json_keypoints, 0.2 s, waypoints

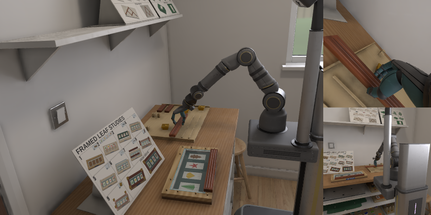R 560 29 62, 0 0 -100, 100 -1 0, 28, tips 13 18 104, 19 59 105, 4 59 106. Base. Camera 170 1364 702, 32 -88 -36, -95 -32 -7
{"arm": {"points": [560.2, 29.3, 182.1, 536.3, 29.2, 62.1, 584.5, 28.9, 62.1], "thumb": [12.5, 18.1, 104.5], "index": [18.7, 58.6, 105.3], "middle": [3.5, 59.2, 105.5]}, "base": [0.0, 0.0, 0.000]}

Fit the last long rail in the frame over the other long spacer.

{"arm": {"points": [546.8, 95.7, 191.0, 529.7, 94.8, 71.1, 563.0, 94.8, 70.9], "thumb": [14.8, 45.0, 96.2], "index": [17.5, 42.0, 100.3], "middle": [3.5, 48.4, 102.0]}, "base": [0.0, 0.1, 0.000]}
